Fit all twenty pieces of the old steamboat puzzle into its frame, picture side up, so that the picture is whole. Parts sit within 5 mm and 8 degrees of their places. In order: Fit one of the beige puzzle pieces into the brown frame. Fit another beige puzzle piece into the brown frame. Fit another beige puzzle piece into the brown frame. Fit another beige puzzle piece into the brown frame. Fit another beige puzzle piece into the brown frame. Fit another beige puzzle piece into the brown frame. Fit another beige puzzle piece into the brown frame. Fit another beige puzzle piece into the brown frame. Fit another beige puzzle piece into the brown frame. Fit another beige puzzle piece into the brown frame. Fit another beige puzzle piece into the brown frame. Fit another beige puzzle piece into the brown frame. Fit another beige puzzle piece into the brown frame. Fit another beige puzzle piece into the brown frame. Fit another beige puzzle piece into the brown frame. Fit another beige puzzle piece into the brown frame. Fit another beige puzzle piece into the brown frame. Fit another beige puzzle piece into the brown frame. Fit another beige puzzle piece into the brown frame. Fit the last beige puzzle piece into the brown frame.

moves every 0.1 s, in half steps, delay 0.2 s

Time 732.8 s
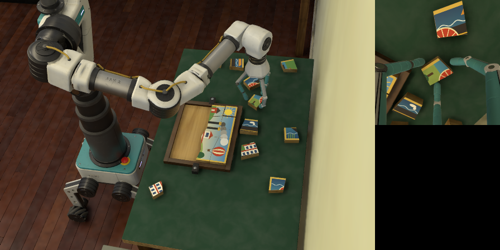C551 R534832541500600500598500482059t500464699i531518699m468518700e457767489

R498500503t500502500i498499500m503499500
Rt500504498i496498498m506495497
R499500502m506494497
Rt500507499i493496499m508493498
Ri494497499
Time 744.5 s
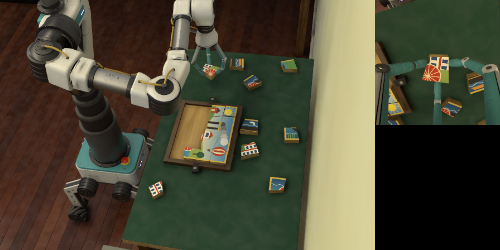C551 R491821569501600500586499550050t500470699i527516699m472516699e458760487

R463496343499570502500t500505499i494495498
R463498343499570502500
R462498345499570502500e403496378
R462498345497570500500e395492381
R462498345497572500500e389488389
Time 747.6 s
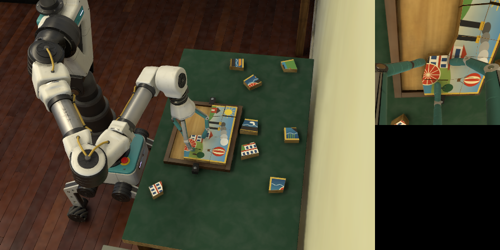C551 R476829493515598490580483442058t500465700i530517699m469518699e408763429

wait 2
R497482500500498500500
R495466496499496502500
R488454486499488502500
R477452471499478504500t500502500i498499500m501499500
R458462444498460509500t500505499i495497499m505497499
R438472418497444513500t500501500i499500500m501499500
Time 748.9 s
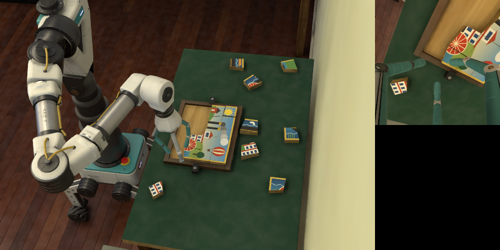C551 R463821476509599494597490478055t500466700i529517699m471517699e387753421

R421512394503424512500
R439526419503442510500
R457536445502458507500
R476530469
R487518487499488502500
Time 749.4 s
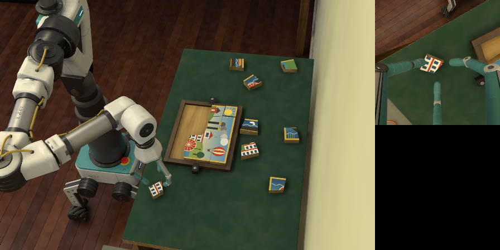C551 R445823453502600499594499534056t500466700i530517699m470517700e360743418

hold
hold
hold
R498512503500496500500
R498524503500494500500
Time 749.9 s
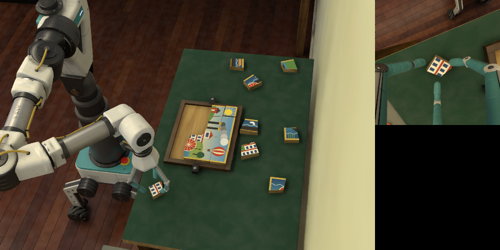C551 R442827449500600500590500544056t500466700i530517699m470517700e356742419

R498530503
R499528502
hold
hold
hold
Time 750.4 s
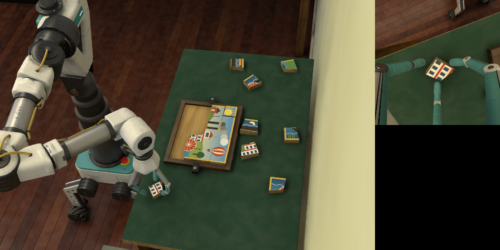C551 R442831449500600500589500546056t500466700i530517699m470517700e357743418

Rt500503500i498499500m503499500
R499500504t500508500i493496500m508496500
Rt500512500i490494500m511494500
Rt500512500i490494500m511494500
Rt500500499i498499500m503499499
Rt500501498i493497498m508497497
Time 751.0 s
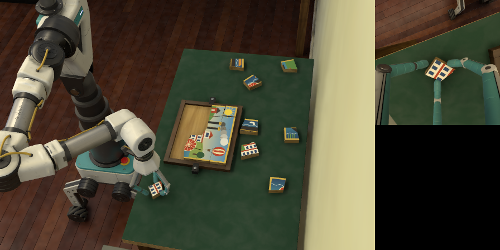C551 R442833449500600500589500546042t500474700i525514699m476514700e357743418

R499500502
Ri494498498m507497498
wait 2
R499488502
R498474503
R499458504501500498500
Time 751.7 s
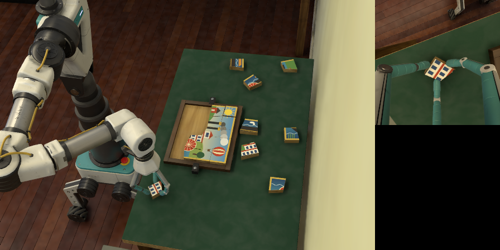C551 R442833449500600500589500546039t500476698i525513699m476512699e357743418

R502448507m507498498
R509446517500504500500
R518454535500510500500
R536466564500520500500
R552478592500530500500
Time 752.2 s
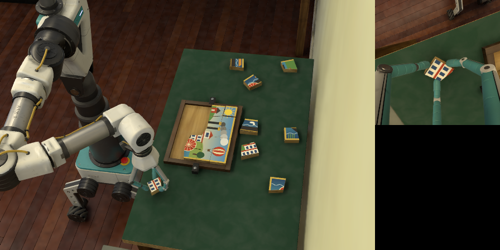C551 R443826449500600500589499546040t500476698i525513699m476512699e356742418

R566486616500538500500e617536500
R577492632500542500500
R582494641500544500500i493498499
R584496645500546500500
R584496645500548500500
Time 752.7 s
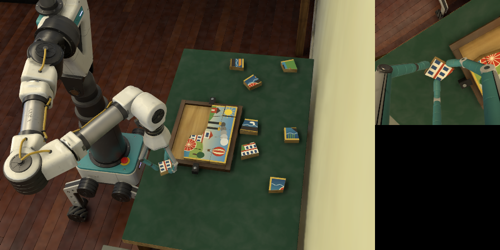C551 R453822466500600500596500528040t500476698i525513699m476512699e375748418

R583498644500548500500e656532557
R576500633501544498500e637528562
R565506618501538498500e614522559
R547512588501530498500e580526550
R533516562501520498500e553520536
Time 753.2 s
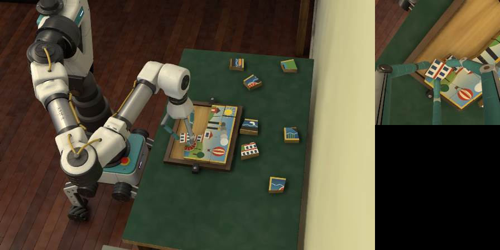C551 R470822494500600500600500496039t500476698i525513699m476512699e408756428

R518512535501512498500
hold
hold
hold
hold
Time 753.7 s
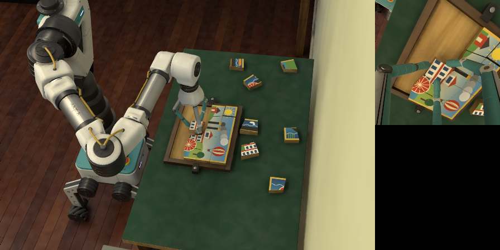C551 R477824507500600500598500482039t500476698i525513699m476512699e420760435

R499512504493502499500i493499498
R499524507486502499500
R503530510474502497500m507499498
R504526508470500496500
R503516502472500496500
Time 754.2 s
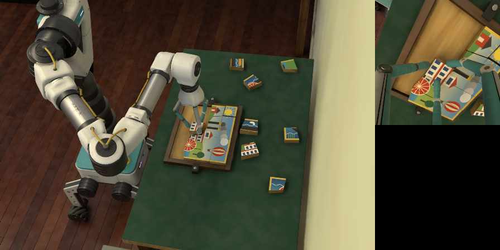C551 R477826507500600498598499481040t500476698i524513699m476512699e421760436

R502508497i495499499m506498499
R501502496491500498500t500501500i498499500m502499500
R500500497t500499500i501500500m499500500
Rt500498500i500501500m498501500
Rt500498500i501502500m498501500
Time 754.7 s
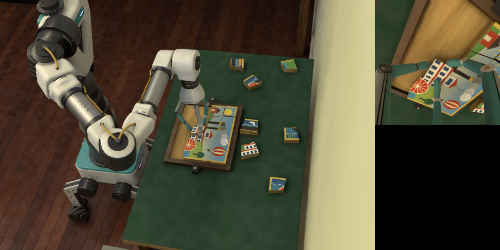C551 R478830506502598483598495481040t500476698i526513699m476513699e427762442

Rt500497500i501502500m497502500
Rt500497500i502502500m497502500
Rt500497500
Rt500497501i500501500
Rt500497501
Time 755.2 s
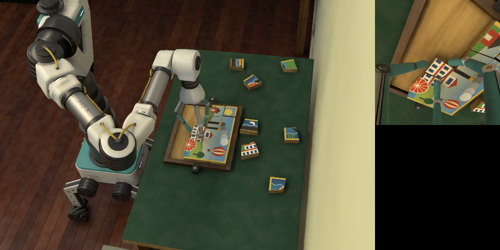C551 R478830506502598482598495481049t500472698i529515700m472515699e427762442

Rm500501500
Rt500498500
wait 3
R500480503500498500500
R502462501500494500500e502466494
R507452498499486502500e505446491
R512454494499476504500t500497500i503502500m497502500e505446491
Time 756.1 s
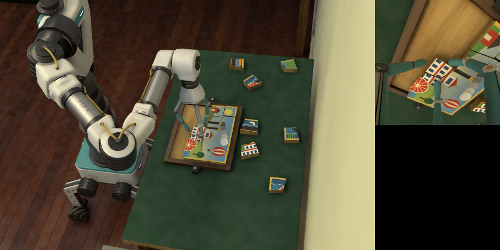C551 R478829506502598482598495482052t500467699i528516700m472516699e427762442

R527462488501456508500t500494500i505503500m494503500e502460494
R540472481503436512500i505503500e499472494
R554480474504416514500e497478495
R562488470506404515500
R566494468506396515500
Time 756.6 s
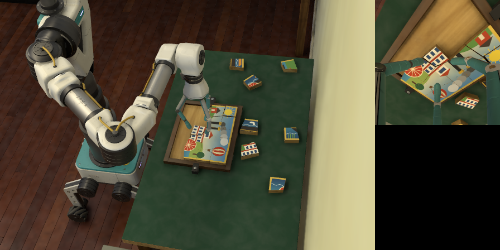C551 R483821504502599484600499508064t500461699i533519699m467519699e429754441

R569496468506392515500
R569496468504390514500
R569496468504390511500
R568496469505390509500
R568496469505390509500e514488511
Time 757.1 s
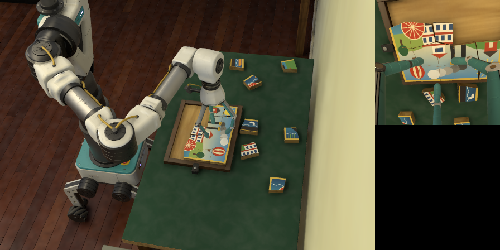C551 R497821497501599489570507571065t500461699i534519699m466519699e429751441

R568496469507390508500e517488514
R569496468505390507500e520488516
R569500468506390505500e521494519
R566504468506390505500
R562512470506398502500
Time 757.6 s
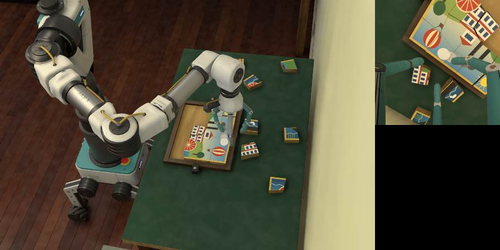C551 R510820491500600495502505600065t500461699i534519699m466519699e433749444

R553520475504412501500
R540528481503432500500
R527530488503452500500
R515524494501472498500
hold
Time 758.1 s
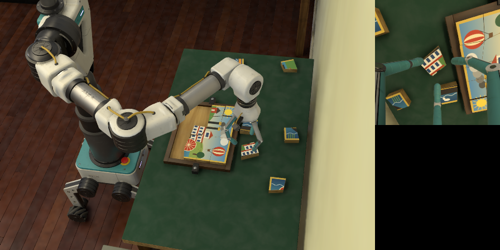C551 R522824486500600499443501583065t500461699i534519699m466519699e437749448

hold
hold
hold
R499512502499498502500
R497524500499496502500
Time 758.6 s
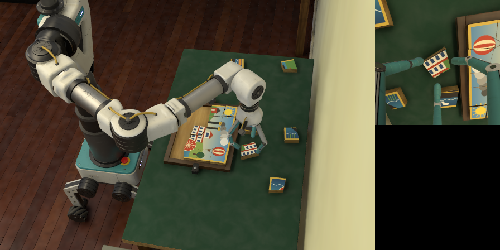C551 R523827485501600500436501577065t500461699i534519699m466519699e438751449

R496532502
R496528502
R496518502
hold
hold
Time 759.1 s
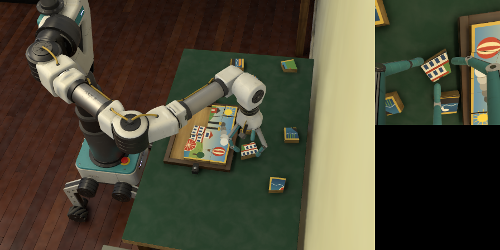C551 R523832485500600499435500576065t500461699i534519699m466519699e438753450

Rt500502500i498499500m502499500
Rt500505500i496498500m504498500
R499498502i496498500
Rt500505500i496498500m504498500
Rt500505500i496498500m504498500
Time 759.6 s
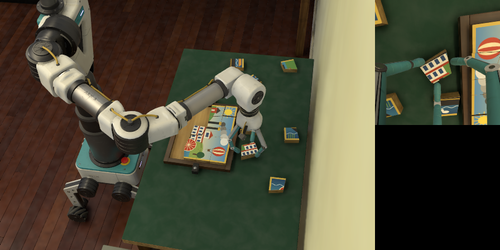C551 R523833485500600499435500576060t500464699i532518700m468518699e438754450

Rt500501500i499499500m501500500
Rt500504499i494496499m506496499
Rt500505499i492495498m507495499
Rt500506499
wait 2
R498488503
R498476503501500498500
R498458503501502498500e499478494
R493446505501506498500
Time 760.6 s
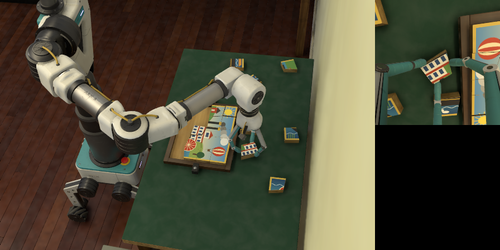C551 R523833485500600499435500576053t500467699i529517699m471517700e438754450

R490446510500512500500
R482456516500522500500
R468468528500542500500
R453478540502562501500
R440486550502580501500
